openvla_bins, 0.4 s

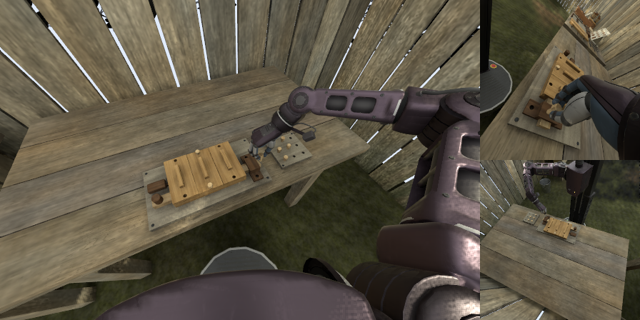R 68 -16 521, 1 58 82, -97 19 -12, 11, tips 13 26 105, 20 49 106, 6 51 106, -8 34 52, -17 34 47. Base. Camera 536, 0 -58 -82

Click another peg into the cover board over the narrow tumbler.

72 155 120 127 111 102 0 128 128 128 128 128 128 128 128 128 128 128 128 128 128 128 128 128 128
